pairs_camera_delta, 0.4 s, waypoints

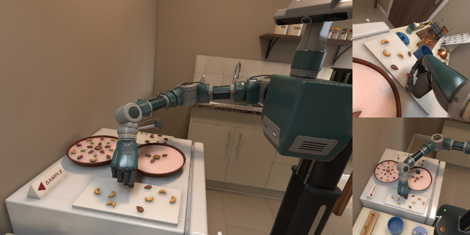R -146 211 574, -10 93 34, 18 36 -92, 2, tips 18 34 106, 19 58 108, 6 43 69, -9 40 61, -21 39 55. Base. Camera 432, 9 -94 -33

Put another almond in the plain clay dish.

position x=+54 y=-39 z=+71 rotation rx=-3.2 ry=+29.2 rz=+11.1 grip=-2 thumb thumb_x=+0 thumb_y=+3 thumb_z=-1 index index_x=+0 index_y=-4 index_z=-1 middle middle_x=+0 middle_y=+1 middle_z=-3 ring ring_x=+0 ring_y=+1 ring_z=-2 little little_x=+0 little_y=+1 little_z=-1 | base forward=+0 left=+0 turn_left=+0.0
